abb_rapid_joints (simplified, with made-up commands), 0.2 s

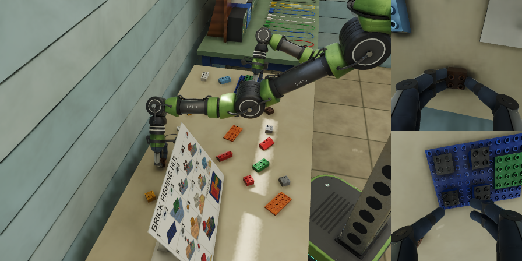R joints -20 31 74 39 -105 94, 588 31 803, 2 -3 -100, 45 -89 4, 41, tips 0 -29 145, 12 29 146, -12 29 146. L joints 38 47 39 -40 -89 -84, 540 668 764, 0 0 -100, -67 75 0, 26, tips 0 21 144, 12 -22 146, -12 -22 146. Torso joints 540. Base. Camera -234 1116 1724, 57 -47 -67, -66 -75 -4
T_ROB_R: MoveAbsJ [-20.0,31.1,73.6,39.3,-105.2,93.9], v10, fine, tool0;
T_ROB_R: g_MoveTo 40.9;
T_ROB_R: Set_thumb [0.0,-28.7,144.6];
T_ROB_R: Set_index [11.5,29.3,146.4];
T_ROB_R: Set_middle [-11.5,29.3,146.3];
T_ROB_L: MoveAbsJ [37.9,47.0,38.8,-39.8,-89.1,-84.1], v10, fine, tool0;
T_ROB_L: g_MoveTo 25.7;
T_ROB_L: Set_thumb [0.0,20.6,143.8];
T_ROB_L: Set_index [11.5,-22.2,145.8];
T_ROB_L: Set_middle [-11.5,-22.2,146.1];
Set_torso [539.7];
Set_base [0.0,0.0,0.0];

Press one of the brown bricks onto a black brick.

T_ROB_R: MoveAbsJ [-14.6,24.6,89.6,40.3,-106.1,107.9], v400, fine, tool0;
T_ROB_R: g_MoveTo 45.1;
T_ROB_R: Set_thumb [0.0,-31.7,145.6];
T_ROB_R: Set_index [11.5,30.7,146.3];
T_ROB_R: Set_middle [-11.5,30.7,146.2];
T_ROB_L: MoveAbsJ [37.9,46.6,39.7,-39.8,-89.5,-84.5], v20, fine, tool0;
T_ROB_L: g_MoveTo 10.9;
T_ROB_L: Set_thumb [0.0,1.1,135.8];
T_ROB_L: Set_index [11.5,-4.2,139.9];
T_ROB_L: Set_middle [-11.5,-4.3,140.1];
Set_base [-0.1,0.0,0.0];
